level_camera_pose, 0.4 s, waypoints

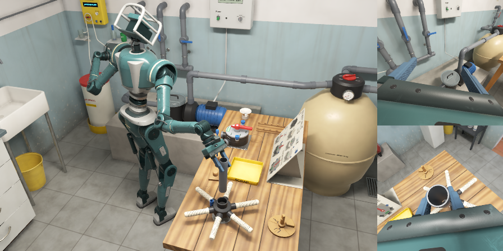R 125 990 1138, 47 72 -51, -73 -1 -68, 39. L -548 915 2408, 81 20 55, 49 28 -82, 110. Base. Camera 2058, -2 55 83, 100 4 0
R531747534547572449427499432039 L363729852581520555549528418110 B500500500

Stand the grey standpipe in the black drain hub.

R530751523544571446424498435036
